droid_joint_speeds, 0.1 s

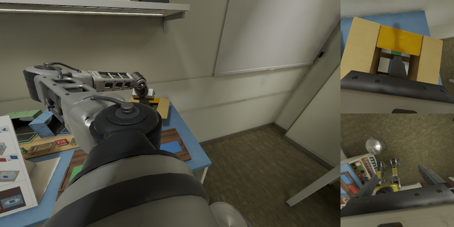R joints 159 43 -122 98 -41 105 -133, 337 -221 429, 0 0 -100, 0 -100 0, 110. L joints 83 131 -100 98 -110 50 44, 135 729 104, 21 48 -85, 92 -39 0, 0. Torso joints 366. Base. Head 72 35. Camera 67 83 475, 26 77 -58, 95 -31 0

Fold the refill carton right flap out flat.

[0.00, 0.03, -0.01, 0.08, -0.02, -0.05, 0.03, 0.00, 0.15, -0.20, -0.35, -0.29, -0.07, -0.24, 0.01, 1.00, 0.020, 0.000, 0.000, 0.00, 0.00, 0.00]
